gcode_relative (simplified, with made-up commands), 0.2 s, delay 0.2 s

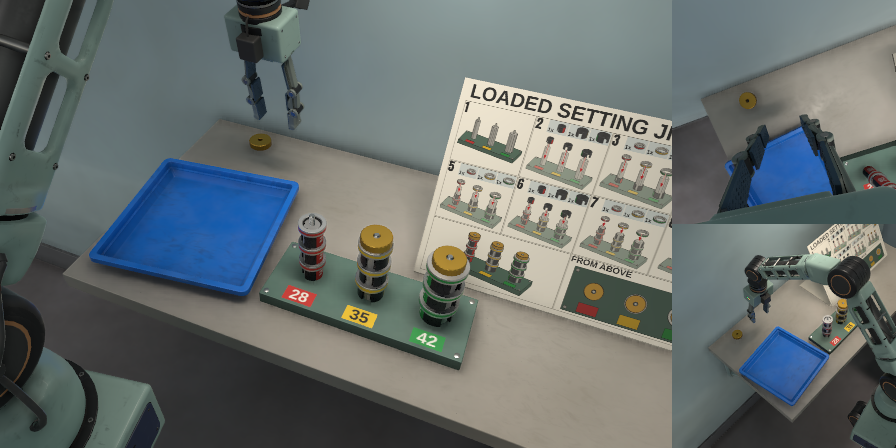R 631 -70 141, 12 -4 -99, -24 -97 1, 57. Base. Camera -133 -333 653, 70 14 -70, 22 -98 2

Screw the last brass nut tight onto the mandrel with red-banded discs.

G91 G1 X25.9 Y22.8 Z-27.9 A0.2 B-0.5 C11.0 S57.0
